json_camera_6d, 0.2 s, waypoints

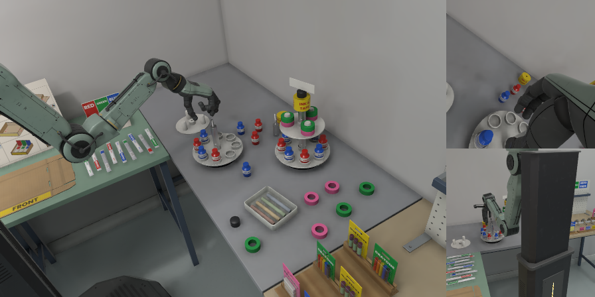R -76 -132 1335, 14 77 62, 90 -37 25, 45, tips 20 24 149, 31 88 150, 8 88 150, -13 48 79. Base. Camera 893, -14 -77 -62
{"arm": {"position": [-0.076, -0.132, 1.335], "rotation": [-0.417, -0.524, 0.743, 0.898, -0.366, 0.246], "gripper": 0.045, "thumb": [0.020, 0.024, 0.149], "index": [0.031, 0.088, 0.150], "middle": [0.008, 0.088, 0.150], "ring": [-0.013, 0.048, 0.079]}, "base": [0.000, 0.000, 0.000]}

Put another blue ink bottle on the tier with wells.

{"arm": {"position": [-0.050, -0.128, 1.294], "rotation": [-0.401, -0.529, 0.748, 0.906, -0.350, 0.238], "gripper": 0.044, "thumb": [0.019, 0.025, 0.149], "index": [0.030, 0.088, 0.150], "middle": [0.008, 0.089, 0.150], "ring": [-0.013, 0.048, 0.079]}, "base": [0.000, 0.000, 0.000]}
